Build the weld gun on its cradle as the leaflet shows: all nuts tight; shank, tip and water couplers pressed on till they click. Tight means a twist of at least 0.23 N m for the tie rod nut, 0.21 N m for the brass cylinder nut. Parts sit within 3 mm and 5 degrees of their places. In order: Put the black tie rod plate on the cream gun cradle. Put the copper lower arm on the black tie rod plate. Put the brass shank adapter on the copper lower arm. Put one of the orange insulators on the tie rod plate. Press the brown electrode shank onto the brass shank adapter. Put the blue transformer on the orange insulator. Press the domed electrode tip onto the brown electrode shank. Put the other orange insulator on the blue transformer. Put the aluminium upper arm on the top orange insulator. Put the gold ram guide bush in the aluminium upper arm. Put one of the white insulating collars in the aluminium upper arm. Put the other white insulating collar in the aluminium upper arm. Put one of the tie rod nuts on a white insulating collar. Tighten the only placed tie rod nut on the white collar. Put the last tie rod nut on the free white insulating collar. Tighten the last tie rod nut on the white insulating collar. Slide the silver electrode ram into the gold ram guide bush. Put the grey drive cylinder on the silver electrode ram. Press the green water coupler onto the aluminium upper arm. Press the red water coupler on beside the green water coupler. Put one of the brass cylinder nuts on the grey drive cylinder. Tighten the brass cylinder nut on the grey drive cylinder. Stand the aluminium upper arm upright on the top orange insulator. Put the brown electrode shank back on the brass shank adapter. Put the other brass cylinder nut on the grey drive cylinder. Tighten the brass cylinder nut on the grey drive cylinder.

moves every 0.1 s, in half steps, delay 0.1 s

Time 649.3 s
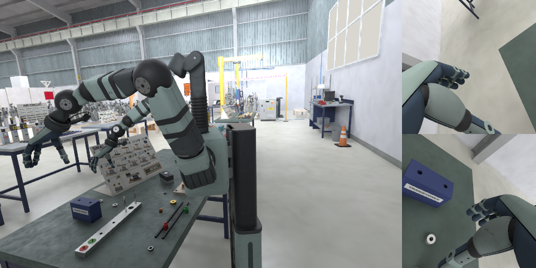C511 R373585496500600501423501436073t512496605i518581605m503582605r490583602e450498524 L383545401501600500600499504081t513510603i518411604m503411605r489410602e475489377

R482540405497462501500t500506501i500495501m500497500
R482540408499460502500t500499500i500501500m500499500
R483538410499462502500t500502500i500499500m500499500
R486532423500468500500t500510501i500495501m500497500
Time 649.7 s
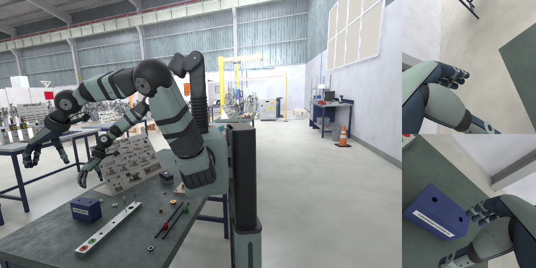C511 R369594475500600500446500416068t512499606i518579606m503580605r490583602e437508515 L383545401501600500600499504081t513510603i518411604m503411605r489410602e475489377

R490524441500476500500t501520501i500489501m500494500
R496512469499488502500t500496499i500503500m500502500
R500502491499496502500i500507499
R502498501
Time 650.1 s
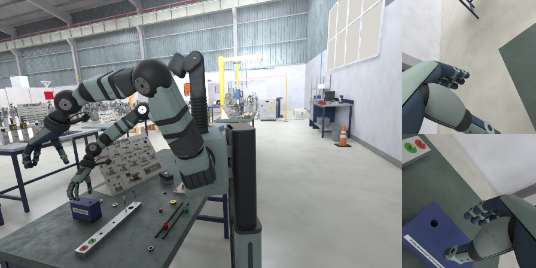C511 R366600461500600500462500408053t513509607i518574607m503577605r490583602e430516508 L383545401501600500600499504081t513510603i518411604m503411605r489410602e475489377

hold
hold
hold
R501500503
